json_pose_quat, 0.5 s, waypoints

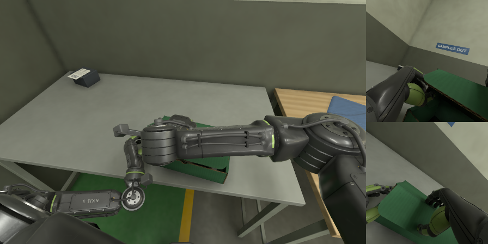R 389 163 189, 21 2 -98, 97 8 21, 61, tips 15 9 124, 21 85 125, 4 85 125, -13 84 121, -28 87 110. L 414 288 127, 98 -11 -17, -18 -83 -52, 2, tips 22 -33 125, 26 -55 126, 4 -45 121, -12 -51 120, -28 -50 109. Base. Head 21 46. Camera 97 33 598, 65 25 -72, 36 -93 0
{"right": {"position": [0.389, 0.163, 0.189], "rotation": [0.070, 0.673, 0.732, 0.080], "gripper": 0.061, "thumb": [0.015, 0.009, 0.124], "index": [0.021, 0.085, 0.125], "middle": [0.004, 0.085, 0.125], "ring": [-0.013, 0.084, 0.121], "little": [-0.028, 0.087, 0.110]}, "left": {"position": [0.414, 0.288, 0.127], "rotation": [0.142, -0.721, 0.251, -0.630], "gripper": 0.002, "thumb": [0.022, -0.033, 0.125], "index": [0.026, -0.055, 0.126], "middle": [0.004, -0.045, 0.121], "ring": [-0.012, -0.051, 0.120], "little": [-0.028, -0.050, 0.109]}, "base": [0.000, 0.000, 0.000], "head": [0.365, 0.799]}

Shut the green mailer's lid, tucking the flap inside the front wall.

{"right": {"position": [0.388, 0.163, 0.189], "rotation": [0.069, 0.673, 0.732, 0.078], "gripper": 0.059, "thumb": [0.015, 0.010, 0.124], "index": [0.021, 0.082, 0.125], "middle": [0.005, 0.084, 0.125], "ring": [-0.013, 0.085, 0.121], "little": [-0.028, 0.086, 0.109]}, "left": {"position": [0.365, 0.310, 0.138], "rotation": [0.142, -0.719, 0.248, -0.634], "gripper": 0.033, "thumb": [0.016, -0.023, 0.124], "index": [0.023, -0.068, 0.125], "middle": [0.004, -0.066, 0.124], "ring": [-0.012, -0.066, 0.121], "little": [-0.028, -0.067, 0.109]}}
